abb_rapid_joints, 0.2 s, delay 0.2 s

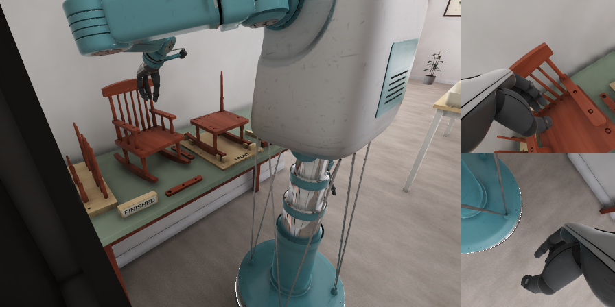R joints -9 27 -46 54 23 -31 25, 36 -299 542, -66 -6 -75, 74 7 -67, 24, tips 15 19 124, 16 74 126, 6 43 74. L joints 77 56 -87 113 41 -72 77, 507 262 1007, 0 -1 -100, -98 -20 0, 20, tips 15 -29 124, 24 -64 125, 6 -64 125. Torso joints 394. Base. Camera -310 647 1260, 63 -60 -49, -69 -73 0
T_ROB_R: MoveAbsJ [-9.2,26.7,-45.7,53.6,23.3,-30.7,24.9], vmax, fine, tool0;
T_ROB_R: g_MoveTo 24.4;
T_ROB_R: Set_thumb [15.2,19.4,124.2];
T_ROB_R: Set_index [15.6,74.1,125.7];
T_ROB_R: Set_middle [6.3,43.5,74.5];
T_ROB_L: MoveAbsJ [77.2,55.9,-87.4,112.9,40.7,-71.9,77.5], vmax, fine, tool0;
T_ROB_L: g_MoveTo 20.0;
T_ROB_L: Set_thumb [15.3,-29.3,123.9];
T_ROB_L: Set_index [23.7,-64.3,125.1];
T_ROB_L: Set_middle [6.3,-64.3,124.9];
Set_torso [394.5];
Set_base [0.0,0.0,0.0];

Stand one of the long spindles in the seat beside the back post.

T_ROB_R: MoveAbsJ [-9.1,26.6,-45.7,53.4,23.4,-30.6,24.8], vmax, fine, tool0;
T_ROB_R: g_MoveTo 24.5;
T_ROB_R: Set_thumb [15.0,19.0,125.0];
T_ROB_R: Set_index [15.5,74.3,125.7];
T_ROB_R: Set_middle [6.3,43.5,75.0];
T_ROB_L: MoveAbsJ [73.6,64.5,-86.2,106.0,40.9,-65.9,76.9], vmax, fine, tool0;
T_ROB_L: g_MoveTo 20.1;
T_ROB_L: Set_thumb [15.4,-29.1,123.9];
T_ROB_L: Set_index [23.5,-64.8,125.3];
T_ROB_L: Set_middle [6.3,-64.3,124.8];
Set_base [0.0,-0.1,0.0];
